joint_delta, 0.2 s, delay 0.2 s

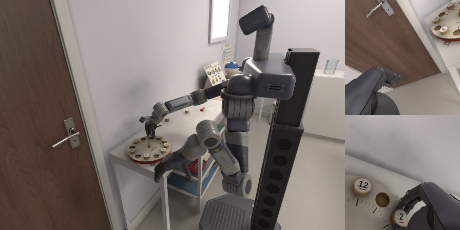R joints -14 67 -72 53 24 -91 93, 579 71 836, 1 0 -100, 87 -49 0, 23, tips 14 26 124, 23 64 125, 5 64 125, -10 43 56, -22 42 51. L joints 107 23 -36 131 51 -115 -23, 251 426 930, 0 0 -100, -98 -20 0, 96, tips 15 12 123, 21 -106 124, 4 -106 125, -13 -107 122, -28 -104 102. Torso joints 536. Base. Camera 15 900 1430, 40 -81 -42, -90 -43 -4

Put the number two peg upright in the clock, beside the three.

R494490498482498515501485t505534487i498482493m501485493r500500500l501499500 L496503498498498501504500 B500500500
